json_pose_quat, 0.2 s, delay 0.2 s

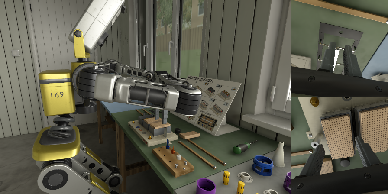R 374 -77 93, 1 0 -100, -7 100 0, 60. L 516 293 65, 15 0 -99, -2 100 -1, 17. Base. Camera -6 -779 398, 38 89 -23, 92 -39 -1
{"right": {"position": [0.374, -0.077, 0.093], "rotation": [0.004, -0.036, 0.999, 0.000], "gripper": 0.060}, "left": {"position": [0.516, 0.293, 0.065], "rotation": [0.075, -0.012, 0.997, -0.002], "gripper": 0.017}, "base": [0.000, 0.000, 0.000]}

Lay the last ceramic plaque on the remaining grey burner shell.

{"right": {"position": [0.444, -0.114, 0.094], "rotation": [-0.001, -0.376, 0.927, 0.001]}}
